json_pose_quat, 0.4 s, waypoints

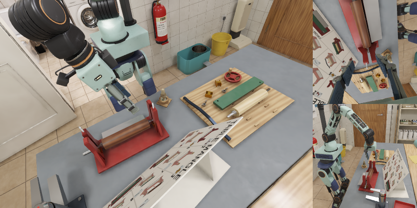R 506 -135 1064, 5 32 -94, -100 7 -3, 66. Base. Camera 848 -196 1407, -60 27 -75, 52 85 -11
{"arm": {"position": [0.506, -0.135, 1.064], "rotation": [0.130, -0.676, 0.718, 0.104], "gripper": 0.066}, "base": [0.000, 0.000, 0.000]}

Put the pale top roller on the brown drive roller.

{"arm": {"position": [0.545, 0.008, 1.064], "rotation": [0.111, -0.687, 0.716, 0.058]}}
